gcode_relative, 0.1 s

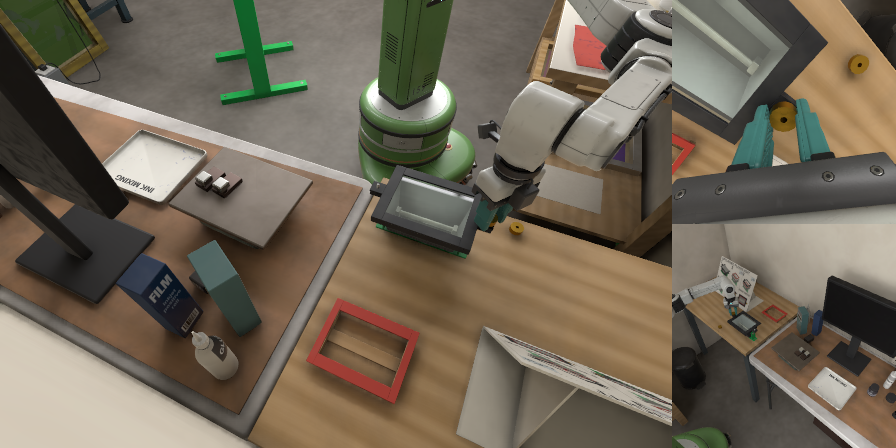R 684 -520 129, 1 0 -100, 14 99 0, 27. Base. Camera 872 -969 692, -49 31 -81, 56 83 -3

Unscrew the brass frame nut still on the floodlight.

G91 G1 X0.0 Y0.0 Z0.0 A-0.2 B0.0 C12.1 S0.1
